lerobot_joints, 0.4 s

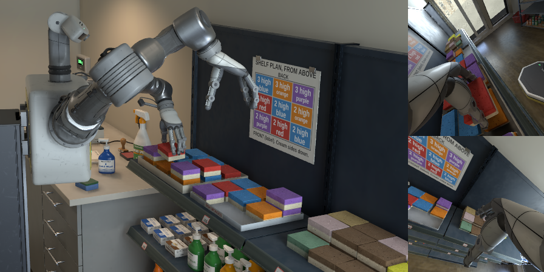R joints 143 102 -107 140 98 -77 64, 465 -312 417, 0 0 -100, 100 0 0, 104, tips 9 -10 133, 25 112 135, 7 113 135, -11 113 131. L joints 17 82 -13 125 109 -67 -39, 476 353 115, 0 0 -100, -22 98 0, 100, tips 9 7 134, 25 -108 136, 6 -110 136, -11 -107 131. Torso joints 920. Base. Camera -84 -1800 733, 30 92 -25, 95 -30 3
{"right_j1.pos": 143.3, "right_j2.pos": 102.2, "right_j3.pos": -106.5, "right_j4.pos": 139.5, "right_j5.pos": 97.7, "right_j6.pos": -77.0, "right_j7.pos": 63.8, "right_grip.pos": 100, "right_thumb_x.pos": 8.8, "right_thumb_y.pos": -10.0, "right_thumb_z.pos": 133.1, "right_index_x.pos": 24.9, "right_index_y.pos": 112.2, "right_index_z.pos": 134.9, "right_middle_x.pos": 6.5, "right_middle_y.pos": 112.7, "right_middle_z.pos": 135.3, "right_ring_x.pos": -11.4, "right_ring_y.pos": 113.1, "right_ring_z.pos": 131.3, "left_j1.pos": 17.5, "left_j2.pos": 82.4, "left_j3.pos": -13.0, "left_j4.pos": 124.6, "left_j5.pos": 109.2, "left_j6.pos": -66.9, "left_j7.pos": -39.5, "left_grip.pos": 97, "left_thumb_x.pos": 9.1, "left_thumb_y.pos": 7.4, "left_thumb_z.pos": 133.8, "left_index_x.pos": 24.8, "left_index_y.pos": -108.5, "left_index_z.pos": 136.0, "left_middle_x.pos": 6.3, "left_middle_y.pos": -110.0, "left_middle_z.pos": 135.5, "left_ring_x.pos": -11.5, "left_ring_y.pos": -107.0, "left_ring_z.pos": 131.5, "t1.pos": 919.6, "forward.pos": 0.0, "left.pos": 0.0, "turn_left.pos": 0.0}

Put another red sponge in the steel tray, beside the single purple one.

{"right_j1.pos": 143.2, "right_j2.pos": 102.2, "right_j3.pos": -106.5, "right_j4.pos": 139.5, "right_j5.pos": 97.7, "right_j6.pos": -77.0, "right_j7.pos": 63.8, "right_grip.pos": 100, "right_thumb_x.pos": 8.8, "right_thumb_y.pos": -9.9, "right_thumb_z.pos": 133.1, "right_index_x.pos": 24.9, "right_index_y.pos": 112.2, "right_index_z.pos": 134.9, "right_middle_x.pos": 6.5, "right_middle_y.pos": 112.7, "right_middle_z.pos": 135.4, "right_ring_x.pos": -11.4, "right_ring_y.pos": 113.0, "right_ring_z.pos": 131.4, "left_j1.pos": 31.3, "left_j2.pos": 72.9, "left_j3.pos": -22.9, "left_j4.pos": 129.5, "left_j5.pos": 99.3, "left_j6.pos": -69.2, "left_j7.pos": -23.6, "left_grip.pos": 79, "left_thumb_x.pos": 8.9, "left_thumb_y.pos": 0.4, "left_thumb_z.pos": 135.4, "left_index_x.pos": 24.9, "left_index_y.pos": -106.4, "left_index_z.pos": 136.8, "left_middle_x.pos": 6.3, "left_middle_y.pos": -107.9, "left_middle_z.pos": 136.0, "left_ring_x.pos": -11.4, "left_ring_y.pos": -104.8, "left_ring_z.pos": 131.9, "t1.pos": 919.5, "forward.pos": 0.0, "left.pos": 0.0, "turn_left.pos": 0.0}
